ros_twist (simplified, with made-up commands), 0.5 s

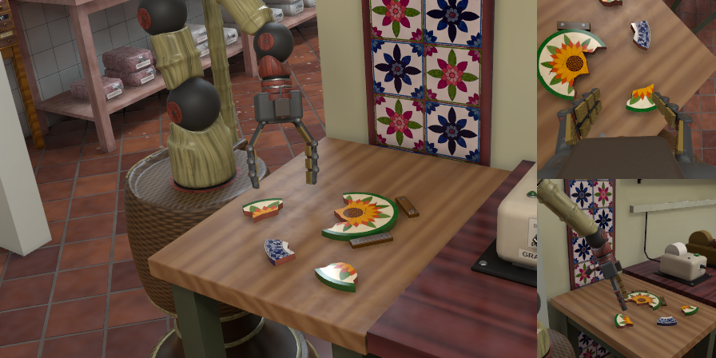R 374 -148 66, 19 -34 -92, -71 -70 11, 102. Camera 1159 -1256 740, -54 72 -44, 83 55 -11

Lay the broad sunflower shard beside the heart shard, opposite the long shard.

twist: {linear: {x: -0.074, y: -0.046, z: -0.036}, angular: {x: 0.15, y: -0.25, z: -0.54}}
gripper: {position: 0.102}
